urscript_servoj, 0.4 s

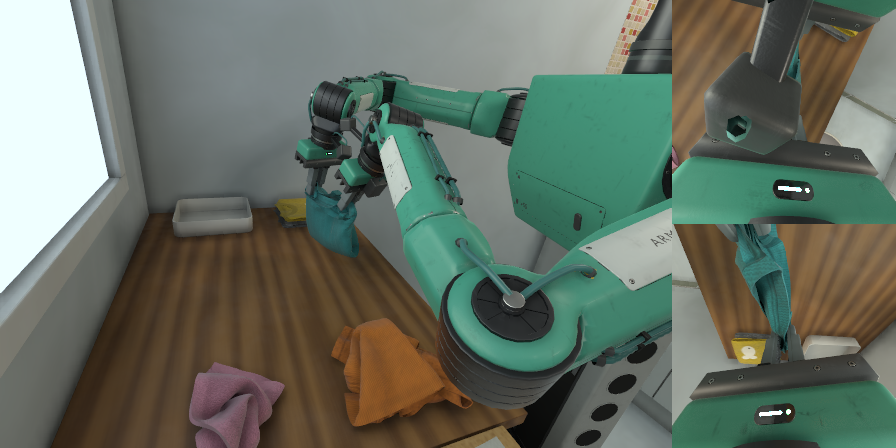R joints 96 40 -95 107 81 -96 -56, 587 -208 982, 14 -22 -97, 85 53 0, 10. L joints 69 15 -70 111 59 -82 30, 520 -110 983, 28 -46 -84, -85 -53 1, 9. Torso joints 610. Base. Camera 621 537 1227, -12 -90 -41, -99 9 8
servoj([1.6737, 0.7043, -1.6635, 1.8646, 1.4159, -1.6692, -0.9760]) # right
rq_move(231) # right
servoj([1.2028, 0.2545, -1.2131, 1.9365, 1.0274, -1.4340, 0.5247]) # left
rq_move(233) # left
set_torso([0.610])
set_base([0.000, 0.000, 0.0000])

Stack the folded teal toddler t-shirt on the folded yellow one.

servoj([1.6742, 0.7058, -1.6630, 1.8680, 1.4145, -1.6680, -0.9754]) # right
rq_move(241) # right
servoj([1.2037, 0.2546, -1.2133, 1.9397, 1.0258, -1.4370, 0.5288]) # left
rq_move(242) # left
set_base([0.005, -0.014, -0.1833])
